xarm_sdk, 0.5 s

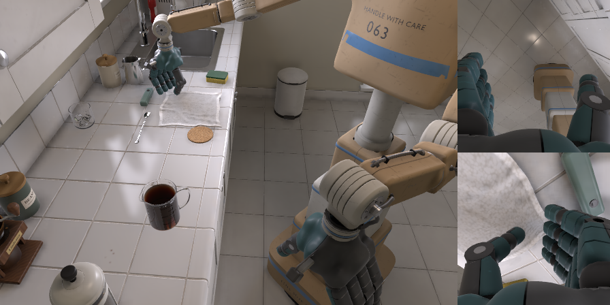R 374 -755 55, -1 1 -100, 19 -98 -1, 31, tips 0 -29 180, 43 28 183, 14 28 183, -14 28 183, -43 28 183. L 653 241 181, 0 0 -100, 0 -100 0, 156, tips 0 97 180, 43 -93 183, 14 -93 183, -14 -93 183, -43 -93 183. Camera 999 372 817, -48 -57 -67, -76 65 0
right.set_servo_cartesian([374.3, -754.5, 54.6, -179.2, 0.4, 11.2])
right.set_gripper_position(169)
right.move_thumb(0.0, -29.1, 179.8)
right.move_index(42.7, 27.7, 183.4)
right.move_middle(14.2, 27.7, 183.4)
right.move_ring(-14.2, 27.7, 183.4)
right.move_little(-42.7, 27.7, 183.4)
left.set_servo_cartesian([652.8, 241.3, 181.1, -179.9, 0.1, 0.0])
left.set_gripper_position(850)
left.move_thumb(0.0, 96.6, 180.2)
left.move_index(42.7, -93.4, 183.4)
left.move_middle(14.2, -93.4, 183.4)
left.move_ring(-14.2, -93.4, 183.4)
left.move_little(-42.7, -93.4, 183.4)

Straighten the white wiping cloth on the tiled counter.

right.set_servo_cartesian([393.2, -750.4, 79.6, -179.7, 0.6, 4.7])
right.set_gripper_position(243)
right.move_thumb(0.0, -36.6, 180.6)
right.move_index(42.7, 33.4, 183.1)
right.move_middle(14.2, 34.4, 183.0)
right.move_ring(-14.2, 33.6, 183.3)
right.move_little(-42.7, 33.4, 183.1)
left.set_servo_cartesian([652.8, 241.2, 181.1, -179.9, 0.1, 0.0])
